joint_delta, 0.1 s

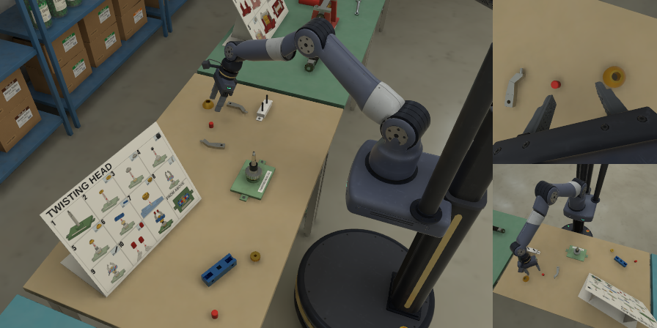R joints 17 68 45 23 55 114, 725 -132 79, 31 24 -92, 61 -79 0, 68. Torso joints 590. Base. Camera 152 1077 1152, 24 -64 -73, -94 -35 0

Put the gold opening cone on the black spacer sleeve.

R511562393468466685500 B500500500
